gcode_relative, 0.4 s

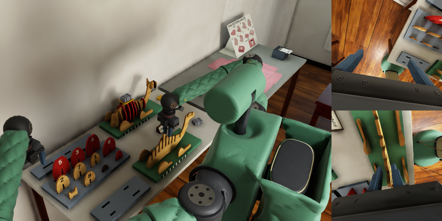R 492 -368 176, -1 0 -100, -98 19 1, 22. L 718 306 383, 0 0 -100, 0 -100 0, 110. Base. Camera -80 812 1296, 36 -72 -59, -88 -47 4

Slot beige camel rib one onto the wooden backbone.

T1 G91 G1 X24.8 Y20.5 Z52.6
T2 G91 G1 X-1.2 Y-0.3 Z0.9
